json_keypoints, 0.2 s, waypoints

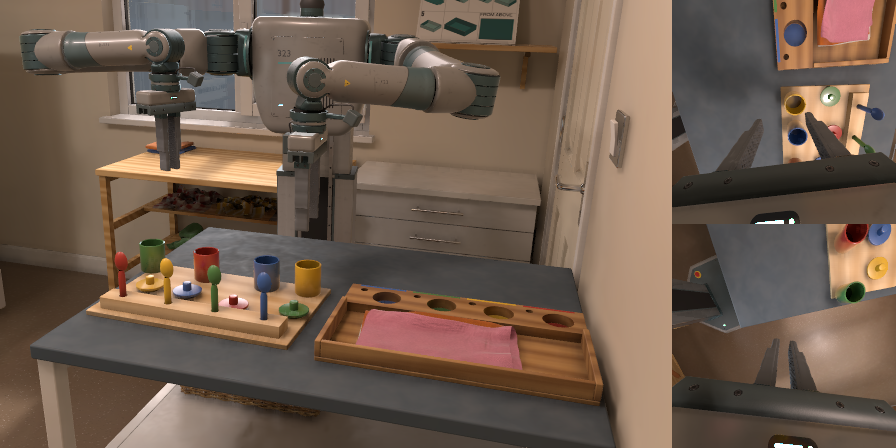R 417 -265 188, 0 0 -100, 87 -49 0, 16. L 642 86 152, 0 0 -100, 100 -6 0, 74. Base. Camera 1770 262 505, -95 -10 -30, -12 99 3
{"right": {"points": [416.5, -265.2, 308.0, 401.0, -256.1, 188.0, 432.9, -273.8, 188.1]}, "left": {"points": [641.2, 86.4, 271.6, 688.4, 83.4, 151.7, 594.7, 88.9, 151.4]}, "base": [0.0, 0.0, 0.000]}

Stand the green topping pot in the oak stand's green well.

{"right": {"points": [415.2, -266.3, 308.2, 400.0, -257.1, 188.1, 431.8, -274.8, 188.2]}, "left": {"points": [639.9, 85.3, 272.4, 687.4, 82.4, 152.6, 593.7, 87.9, 152.1]}, "base": [-1.3, -5.6, -0.120]}
